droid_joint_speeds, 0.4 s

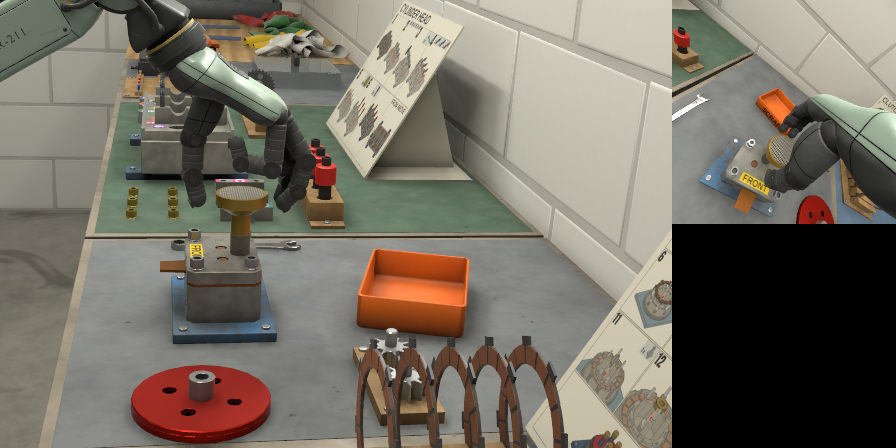R joints -21 1 120 3 -84 -5, 514 200 142, 0 0 -100, 89 45 0, 74, tips 20 9 149, 30 103 150, 8 103 150, -13 48 80. Torso joints 771. Camera 911 -761 452, -27 91 -31, 95 30 5

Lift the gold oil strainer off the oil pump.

[0.00, 0.00, 0.00, 0.00, 0.00, 0.00, 0.47, 0.000, 0.020, 0.000, 0.000, -0.019, 0.000, 0.000, -0.019, 0.000, 0.000, 0.000, 0.000, 0.000]
